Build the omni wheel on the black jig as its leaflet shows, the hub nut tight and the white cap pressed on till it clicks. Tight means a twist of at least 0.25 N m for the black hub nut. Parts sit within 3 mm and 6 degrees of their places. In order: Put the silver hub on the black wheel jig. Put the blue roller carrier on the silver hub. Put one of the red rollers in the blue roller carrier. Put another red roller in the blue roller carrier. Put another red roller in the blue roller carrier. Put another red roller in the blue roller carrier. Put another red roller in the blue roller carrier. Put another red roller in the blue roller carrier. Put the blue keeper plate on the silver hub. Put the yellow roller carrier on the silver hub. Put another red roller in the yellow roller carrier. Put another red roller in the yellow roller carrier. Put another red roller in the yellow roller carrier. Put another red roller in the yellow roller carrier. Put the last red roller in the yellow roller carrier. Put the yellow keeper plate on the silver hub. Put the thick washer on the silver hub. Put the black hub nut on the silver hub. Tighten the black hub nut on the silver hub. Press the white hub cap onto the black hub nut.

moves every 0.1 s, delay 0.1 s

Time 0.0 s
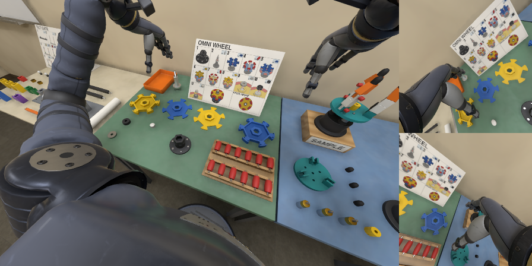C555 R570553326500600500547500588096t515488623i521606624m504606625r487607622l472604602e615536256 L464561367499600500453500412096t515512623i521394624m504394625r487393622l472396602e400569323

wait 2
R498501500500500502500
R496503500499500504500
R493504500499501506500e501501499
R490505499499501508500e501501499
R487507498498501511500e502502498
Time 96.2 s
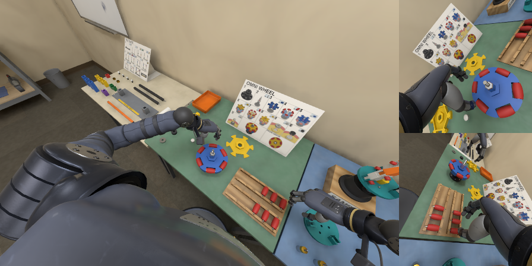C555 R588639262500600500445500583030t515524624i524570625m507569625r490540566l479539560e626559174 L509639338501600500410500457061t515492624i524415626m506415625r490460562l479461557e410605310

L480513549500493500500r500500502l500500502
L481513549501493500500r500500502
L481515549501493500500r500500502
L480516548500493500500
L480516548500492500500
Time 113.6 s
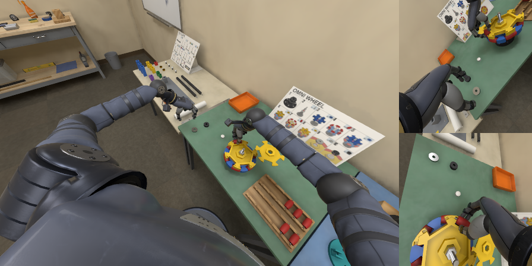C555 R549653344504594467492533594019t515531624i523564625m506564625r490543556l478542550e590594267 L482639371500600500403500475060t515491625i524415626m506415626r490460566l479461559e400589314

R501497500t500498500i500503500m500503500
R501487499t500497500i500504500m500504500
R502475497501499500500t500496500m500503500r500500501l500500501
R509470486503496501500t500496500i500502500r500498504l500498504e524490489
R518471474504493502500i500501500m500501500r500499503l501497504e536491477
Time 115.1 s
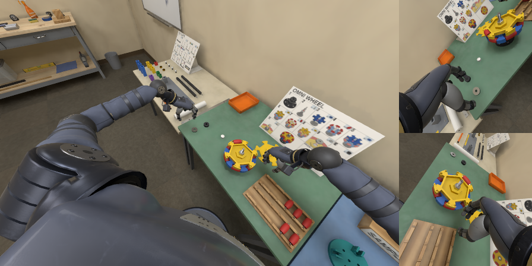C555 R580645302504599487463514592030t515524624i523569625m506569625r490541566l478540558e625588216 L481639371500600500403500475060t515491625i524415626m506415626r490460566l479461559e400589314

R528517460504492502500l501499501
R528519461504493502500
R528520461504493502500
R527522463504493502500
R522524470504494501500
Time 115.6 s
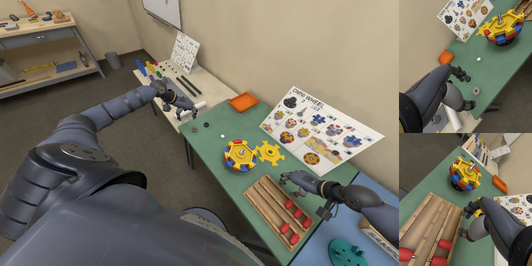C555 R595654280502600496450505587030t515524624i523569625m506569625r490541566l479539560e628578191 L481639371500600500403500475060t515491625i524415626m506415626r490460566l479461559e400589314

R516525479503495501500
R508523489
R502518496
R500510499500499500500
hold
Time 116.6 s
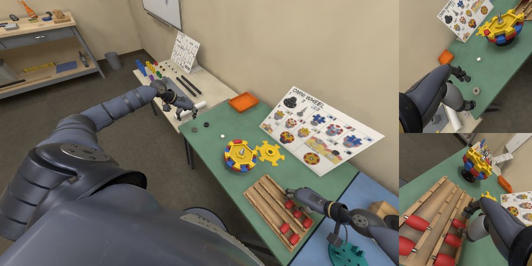C555 R602669270500600500444500583030t515524624i523569625m506569625r490541566l479539560e627577186 L482638371500600500403500475060t515491625i524415626m506415626r490460566l479461559e400589314

R500515499t500503500i500496500m500496500
R500509499t500511500i500489500m500489500
R500504499t500504499i500498499m500498499l500500499
Rt500499500i500498500m500497500l500501500
Rt500504499i500498499m500497499
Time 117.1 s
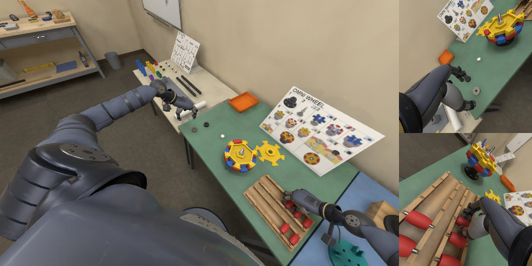C555 R603675270500600500443500582022t515528624i524565625m506565625r490541566l479539559e626581188 L482638371500600500403500475060t515491625i524415626m506415626r490460566l479461559e400589314

Rt501509498i499494499m500494498r500500498l500500498
R500498500t501515496i499492498m500492497r500500497l500500497
R500487500
R498475502500499499500r500500497l501501497
R488467510498497498500r500500497
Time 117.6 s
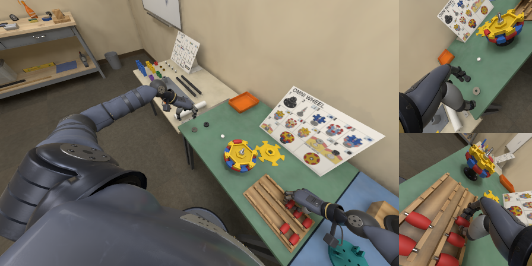C555 R602671270500600500443500582019t515529624i524563625m507563625r490540563l479539557e626579187 L481638371500600500403500475060t515491625i524415626m506415626r490460566l479461559e400589314

R479464519497494497500l501501498
R472466526497493497500r500500497l500500498
R469470529497493497500
R468473530497493497500r500501497l500500498
R467475531497493497500
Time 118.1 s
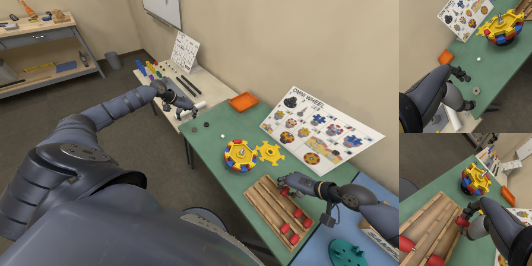C555 R589653282506600496434507575019t515529624i524563625m507563625r490540559l479540553e628579194 L482638371500600500403500475060t515491625i524415626m506415626r490460566l479461559e400589314

R466477531497493497500e498511545
R465478531497493497500r499501498l500501499
R464479532497493497500
R464480533497493496500
R464482533498493496500
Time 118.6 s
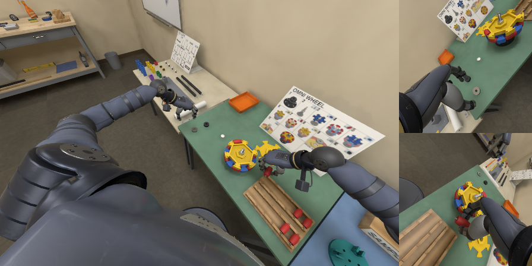C555 R571641299513599491425516565019t515529624i524563625m507563625r490542557l478541552e626585220 L481638371500600500403500475060t515491625i524415626m506415626r490460566l479461559e400589314

R464484533498493497500
R463487533497493497500
R462489533497493497500
R462493534498493497500e468493550
R463498534498493496500
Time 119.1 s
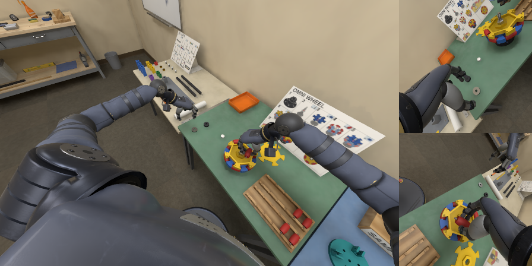C555 R550634318521597488419524553019t515529624i524563625m507563625r490542556l478541552e613586250 L481638371500600500403500475060t515491625i524415626m506415626r490460566l479461559e400589314

R464508532498493496500
R467518528498493497500
R479527519498494497500
R490532510499495498500
R497528503
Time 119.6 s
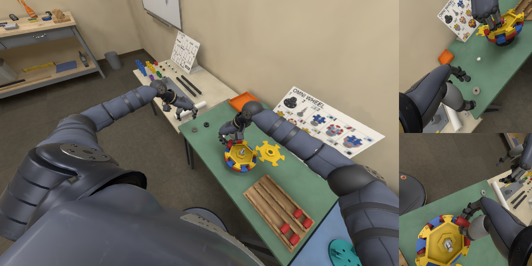C555 R535643332529595486415533541019t515529624i524563625m507563625r490542556l478541552e593586270 L482639371500600500403500475060t515491625i524415626m506415626r490460566l479461559e400589314

R500519500
R501510499
hold
R500500500
hold
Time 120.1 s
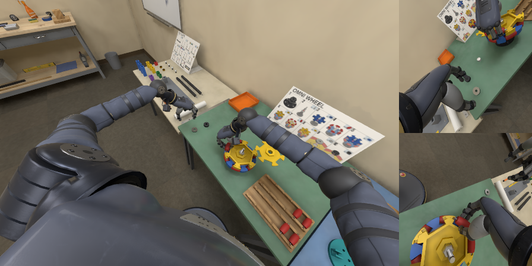C555 R534650333529595487414532540019t515529624i524563625m507563625r490542556l478541552e590590270 L482639371500600500403500475060t515491625i524415626m506415626r490460566l479461559e400589314

hold
R500503499
R501506499
R500508499
R500507500
R500504500
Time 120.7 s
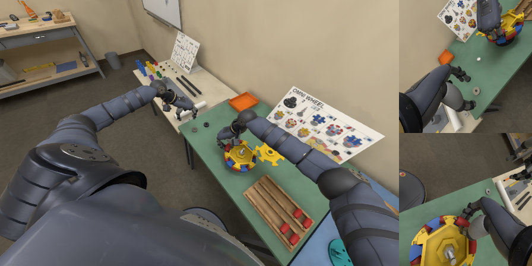C555 R534652333529595487414532540019t515529624i524563625m507563625r490542556l478541552e589591269 L482639371500600500403500475060t515491625i524415626m506415626r490460566l479461559e400589314

hold
Rt502513496m499493497r500501499l500501499
hold
Rt502510498i499495499m499495498
Rt500503500i500498500m500498500l500499501
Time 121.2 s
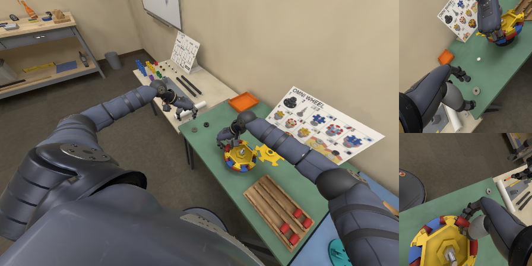C555 R534653333529595487414532540019t515529624i524563625m506563625r490543556l478542551e589592269 L482639371500600500403500475060t515491625i524415626m506415626r490460566l479461559e400589314

R500499500t500499500i500501500m501501500r500499501
Rt500498500i500502500m501502500
R500497499t500497500i500504500m500504500
R501485498t500496500i500504500m500504500
R503473496500501501500t500498500i500504500m500505500r500499502l501499502
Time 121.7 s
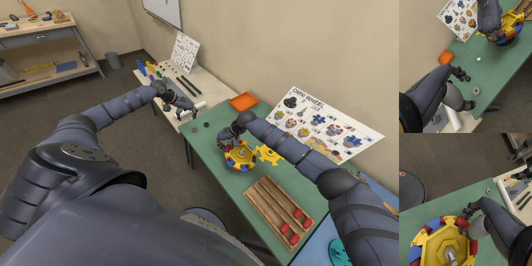C555 R534653332529595487414532540024t515527624i524565625m507565625r490542557l478541552e589591269 L482639371500600500403500475060t515491625i524415626m506415626r490460566l479461559e400589314

R511469483501504502500t500498500m500503500r500499504l501498503e527488488
R521472468503507503500i500502500l501497504
R529482458503508504500r500499506l501499505
R531493454502508504500
R531501453502508504500r500500504l500501503
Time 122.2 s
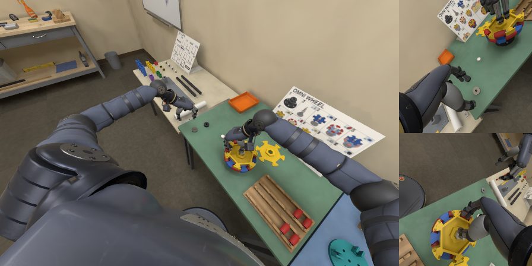C555 R542639320524596488417527548031t515524624i524570625m507570625r490540561l479538556e606588258 L482639371500600500403500475060t515491625i524415626m506415626r490460566l479461559e400589314

R530505453503508504500r500500502
R530508453502507503500l500500501
R530510454502507503500r500500501
R530511454503508504500
R530512454503508504500
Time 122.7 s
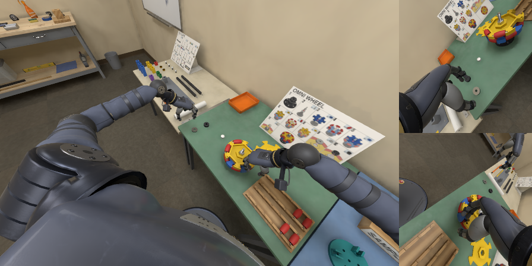C555 R559642295516598491423518562031t515524624i524570625m507570625r490540566l478539559e623588226 L482639371500600500403500475060t515491625i524415626m506415626r490460566l479461559e400589314

R530514455502507504500
R529515456502507504500
R529516456503508503500
R529518455503508503500
R528520455503507504500
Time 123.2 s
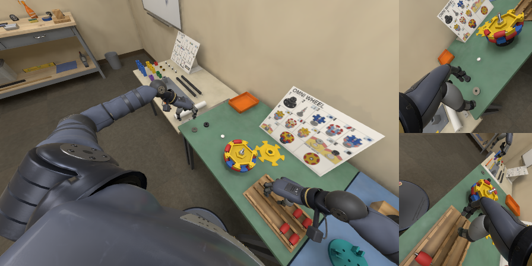C555 R575649270507600495433509573031t515524624i524570625m507570625r490540566l479539559e628577191 L481639371500600500403500475060t515491625i524415626m506415626r490460566l479461559e400589314

R528521458503507504500
R524524465502507503500
R518526473502506503500
R510523485
R504519495
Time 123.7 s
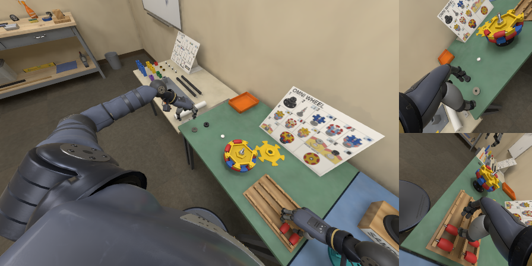C555 R588662249500600500442500582031t515524624i524570625m507570625r490540566l479539559e626563174 L482639371500600500403500475060t515491625i524415626m506415626r490460566l479461559e400589314

R500511499
hold
hold
R501509499
R502518498
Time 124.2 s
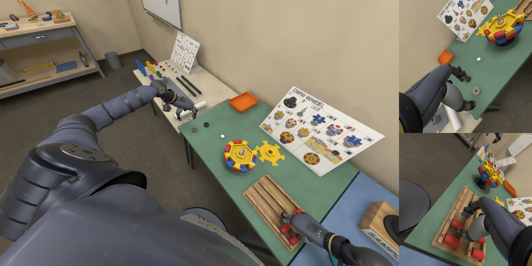C555 R589667248500600500443500582031t515524624i524570625m507570625r490540566l479539559e626565175 L482639371500600500403500475060t515491625i524415626m506415626r490460566l479461559e400589314

R500519498
R500515499t500504500i500495500m500495500
R500509500t500511500i500489500m500489500
R500503500t500504499i500498499m499498499
Rt500499500i500497500m500499500
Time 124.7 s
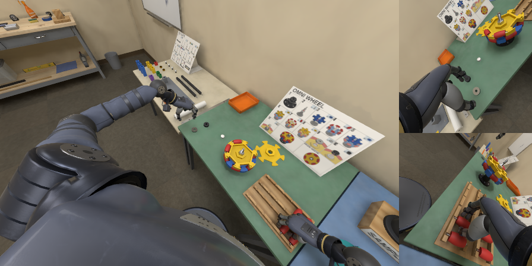C555 R589675247500600500443500582023t515527624i524565626m507565626r490540566l479539559e626571177 L481639371500600500403500475060t515491625i524415626m506415626r490460566l479461559e400589314

Rt500505499i499497499m499497499
Rt501511498i499493499m500493498r500500498l500500498
R500498500t501515496i499492498m500492497r500500497l501500497
R500487500500501500500
R500475502499502500500t501515496i499492498m499492498r500500497l501501497
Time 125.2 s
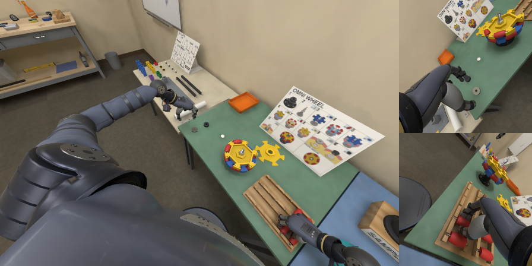C555 R589675247500600500443500582020t515529624i524563626m506564625r490540564l479539558e626571177 L481639371500600500403500475060t515491625i524415626m506415626r490460566l479461559e400589314

R497471508498507500500m499492497r500500497
R495473516497512500500l500500498
R494477523497515501500r500500497l500500498
R493480529496517501500
R492482533496518501500r500501497l500501498
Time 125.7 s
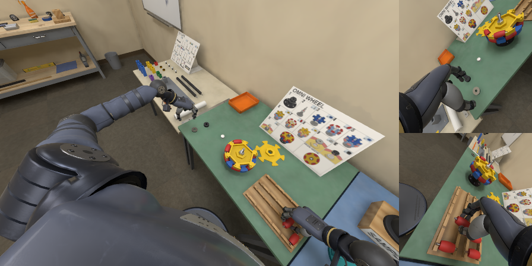C555 R588661254499600496457503590019t515529624i524563626m506563625r490540560l479540554e626566175 L482639371500600500403500475060t515491625i524415626m506415626r490460566l479461559e400589314

R492484535496518501500
R492486535496517501500
R491487535497517501500r500501499l500501499e500527528
R491488535497517500500
R491489535496517500500
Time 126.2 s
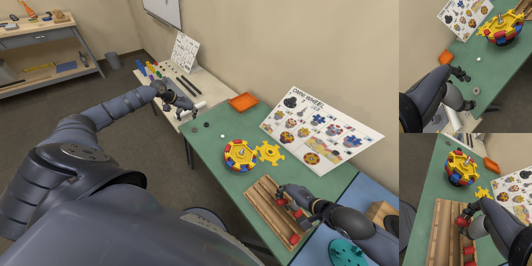C555 R583653272495599490489510599019t515529624i524563626m506563625r490541557l478541552e626579186 L481639371500600500403500475060t515491625i524415626m506415626r490460566l479461559e400589314

R491490536496517501500r499501499l500501499
R491491536496517501500
R491492536496517500500
R491492536496517500500
R491492536496517501500
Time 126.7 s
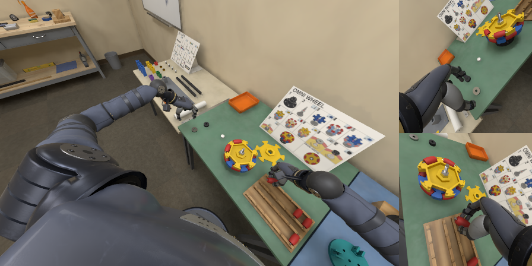C555 R578647292489598484521518596019t515529624i524563626m506563625r490542556l478542551e622594208 L481638371500600500403500475060t515491625i524415626m506415626r490460566l479461559e400589314

R491493536496517500500
R491494536496516500500
R491495536496516500500e481505544
R491495536496517500500
R491496537497517501500
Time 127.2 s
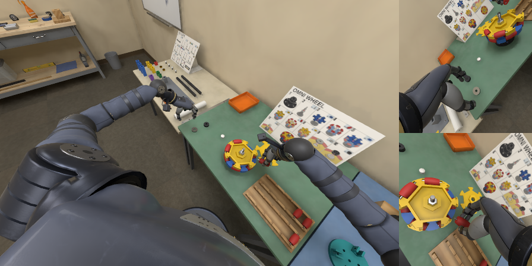C555 R573644312483597481550526583019t515529624i524563626m506563625r490542556l478542551e613601233 L481638371500600500403500475060t515491625i524415626m506415626r490460566l479461559e400589314

R491497537497517501500
R491499536496517500500
R492504531497515500500
R493510525498513500500
R496514515498508500500
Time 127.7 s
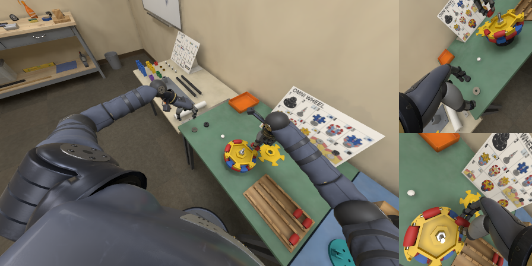C555 R568643332475595481573532561019t515529624i524563626m506563625r490542556l478542551e599601254 L482639371500600500403500475060t515491625i524415626m506415626r490460566l479461559e400589314

R499515506
R501511500
R501505499501500500500
hold
hold
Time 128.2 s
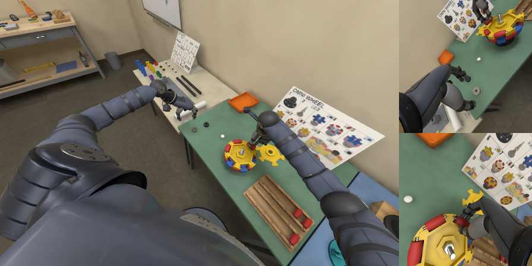C555 R567650336473594481577533555019t515529624i524562626m506563625r490542556l478542551e594603257 L481639371500600500403500475060t515491625i524415626m506415626r490460566l479461559e400589314

R500501501501501500500
R501502503
R501504502500501500500
R501505500
R500506500
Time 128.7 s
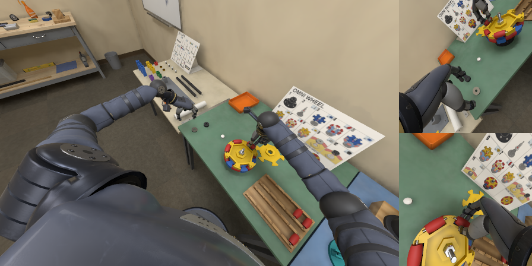C555 R567651337473595482578532554019t515529624i524562626m506563625r490542556l478542551e593603257 L482639371500600500403500475060t515491625i524415626m506415626r490460566l479461559e400589314

R500506500
hold
hold
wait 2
Rt500511497i499494498m500495498r500501500
R500499500t500504499i500498499m500498499
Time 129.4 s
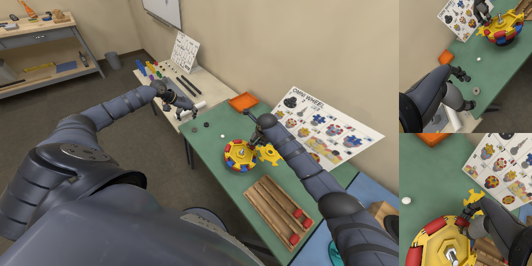C555 R567653337473595482578532554019t515529624i524562626m506563625r490542556l478542551e593604257 L482639371500600500403500475060t515491625i524415626m506415626r490460566l479461559e400589314

Rt500499500i500501500m500501500r500499500
R500497500t500498500i500502500m500502500r500499500
R500487499500498500500t500497500i500504500m500503500
R502478496501496500500t500496500i500504500m500504500e511491499
R507479487502491500500i500506500m500505500r500500503l500498503
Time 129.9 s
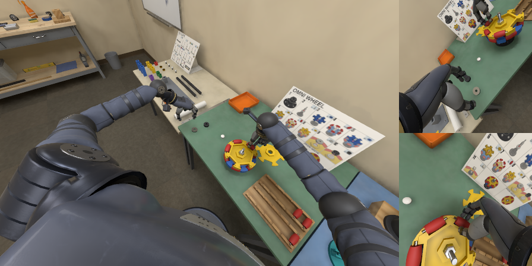C555 R567650336473595482577532555024t514527624i524565626m506565625r490542556l478542551e593603257 L482639371500600500403500475060t515491625i524415626m506415626r490460566l479461559e400589314

R513486477503486499500i500504500r500499503l501497505
R516493471504484499500t501500500i500502500r500499507l501497505
R516497470504483500500l501499505
R516500470503483500500
R516502470503483499500r500500502l500500503
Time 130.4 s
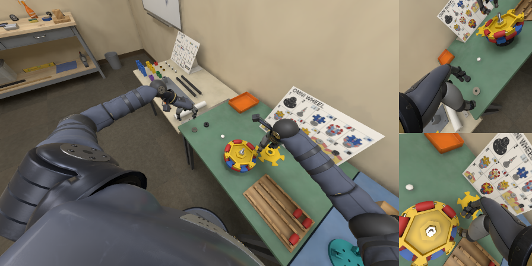C555 R574644325479596482561527574032t515524624i524570626m506570625r490540562l479539556e607601244 L481639371500600500403500475060t515491625i524415626m506415626r490460566l479461559e400589314

R516504470504483499500r500500502
R516504470504483500500r500500502
R516504469503483500500
R516505470503484500500e519485460
R516506471504484500500e517482460
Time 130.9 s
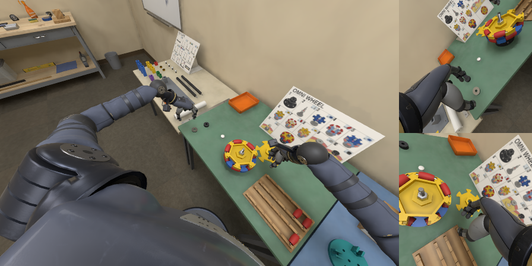C555 R583646308487598483534521592031t515524624i524570626m506570625r490540565l478539559e619598222 L481639371500600500403500475060t515491625i524415626m506415626r490460566l479461559e400589314

R516506471504483499500
R516507470504483499500
R516507470504483500500
R516508470504483500500
R516508470504484499500
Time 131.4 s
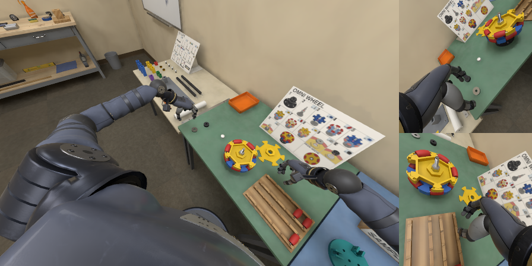C555 R592649292493599487503513599031t515524624i524570626m506570625r490540566l478539559e626587200 L481638371500600500403500475060t515491625i524415626m506415626r490460566l479461559e400589314

R516509470504484499500
R516510470503483500500
R516510471503483500500
R516511471504483499500
R516512471504483499500
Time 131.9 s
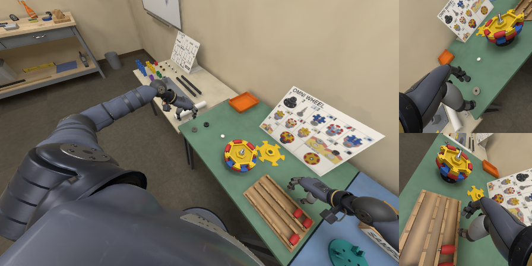C555 R601654275497600493471506596031t515524624i524570626m506570625r490540566l478539559e627574185 L482638371500600500403500475060t515491625i524415626m506415626r490460566l479461559e400589314

R515513472504483499500
R512516478503485499500
R509519484503488499500
R504519491502493500500
R501516497500497500500
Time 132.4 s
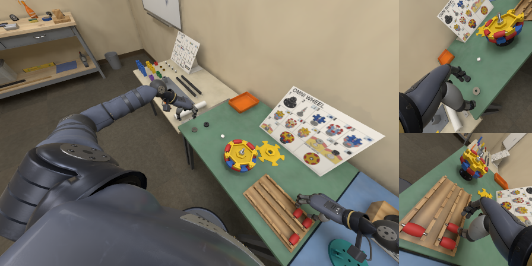C555 R608662262500600500446500584031t515524624i524570626m506570625r490540566l478539559e627569179 L482638371500600500403500475060t515491625i524415626m506415626r490460566l479461559e400589314

R500509500
R500503500
hold
hold
R500509499
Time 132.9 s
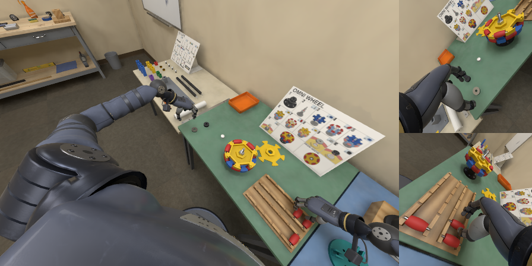C555 R609667262500600500444500583031t515524624i524570626m506570625r490540566l478539559e626572180 L482638371500600500403500475060t515491625i524415626m506415626r490460566l479461559e400589314

R500518498
R500519498
R501515499t500505500i500495500m500495500
R500509500t500511500i500488500m500488500
R500503500t500505499i499497499m500498499
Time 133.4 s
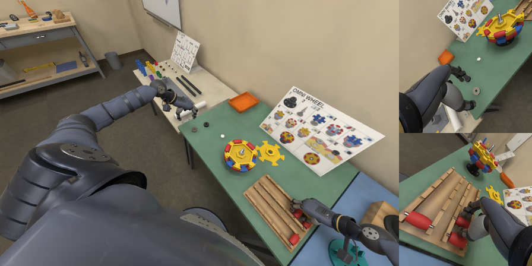C555 R609675261500600500444500583027t515526625i524568626m506568626r490540566l478539559e626577181 L481638371500600500403500475060t515491625i524415626m506415626r490460566l479461559e400589314

Rt500510497i499495498m500496498r500500498l501501498
Rt501515495i499495498m500495497r500500497
Rm500493498l501501497
R500498500i499493499r500500497
R499487500500499500500i499493498r500500497l500500498
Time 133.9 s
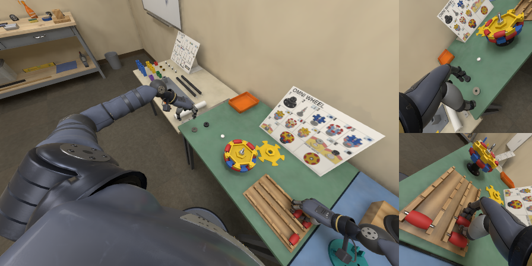C555 R609675261500600500444500583019t515530624i524564625m507565625r490541563l479540557e625577181 L481638371500600500403500475060t515491625i524415626m506415626r490460566l479461559e400589314

R498474502500497500500l500500498
R492469506500491498500r500500497l500500498
R484471511499486497500
R479475515499484496500i499494498r500501497l500501498
R475480519499483496500
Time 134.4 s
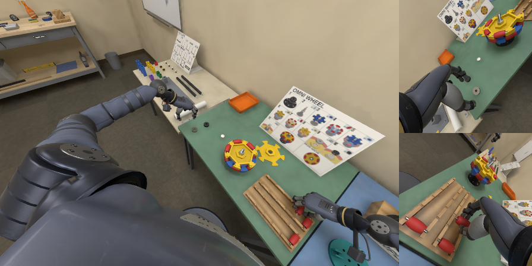C555 R604662264504600500431503573019t515530624i524564625m507565625r490540559l479540554e627572181 L482638371500600500403500475060t515491625i524415626m506415626r490460566l479461559e400589314

R473483520499483496500e503511522
R472485521499483496500r500501498l500501498e503512526
R471486521499483497500
R470488520499483497500
R470489520499482496500
